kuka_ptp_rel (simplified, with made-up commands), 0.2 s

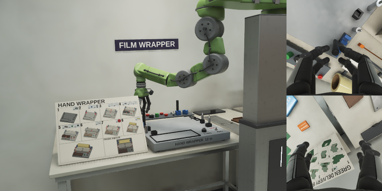R joints 35 18 71 29 108 162 17, 497 -491 314, 0 0 -100, 56 83 0, 126, tips 18 -74 147, 18 74 147, -18 74 147, -18 -74 147. L joints 36 -11 64 52 133 131 36, 432 451 138, 2 0 -100, -50 86 -1, 25, tips 18 21 146, 18 -20 147, -18 -20 146, -18 20 147. Torso joints 839. Base. Camera -948 864 462, 94 -29 -15, -30 -95 -4

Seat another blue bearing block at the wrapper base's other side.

L: PTP_REL {A1 -0.02, A2 -0.37, A3 1.96, A4 -0.34, A5 -1.43, A6 2.15, A7 -1.40}
L: GRIP(25.0)
